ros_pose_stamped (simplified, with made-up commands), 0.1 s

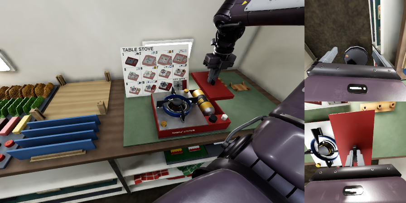R 357 -568 216, 0 1 -100, -46 -89 -1, 9. L 354 447 163, 0 0 -100, 71 -71 0, 110. Base. Head -36 43. Camera 120 -49 540, 59 -43 -68, -59 -81 0
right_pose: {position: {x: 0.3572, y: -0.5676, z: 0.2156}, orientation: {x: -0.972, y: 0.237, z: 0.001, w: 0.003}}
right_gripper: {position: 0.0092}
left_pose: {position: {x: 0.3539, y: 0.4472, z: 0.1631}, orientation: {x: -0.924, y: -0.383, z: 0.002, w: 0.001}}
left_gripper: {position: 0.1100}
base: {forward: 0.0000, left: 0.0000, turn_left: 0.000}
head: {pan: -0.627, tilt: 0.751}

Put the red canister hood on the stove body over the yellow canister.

right_pose: {position: {x: 0.3539, y: -0.5762, z: 0.1726}, orientation: {x: -0.972, y: 0.237, z: 0.001, w: 0.001}}
right_gripper: {position: 0.0003}
left_pose: {position: {x: 0.3540, y: 0.4470, z: 0.1630}, orientation: {x: -0.924, y: -0.384, z: 0.002, w: 0.002}}
base: {forward: -0.0001, left: -0.0002, turn_left: 0.000}
